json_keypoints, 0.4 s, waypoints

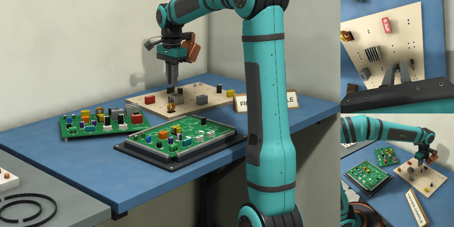R 621 -275 71, 0 0 -100, 98 -20 0, 15. Base. Camera -585 1161 601, 61 -72 -33, -77 -64 -1
{"arm": {"points": [621.1, -275.2, 191.1, 603.6, -271.6, 71.2, 637.8, -278.4, 71.0]}, "base": [0.0, 0.0, 0.000]}

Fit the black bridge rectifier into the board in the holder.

{"arm": {"points": [663.0, -305.8, 180.1, 645.0, -301.7, 60.2, 679.8, -309.5, 60.1]}, "base": [-0.7, 0.0, 0.000]}
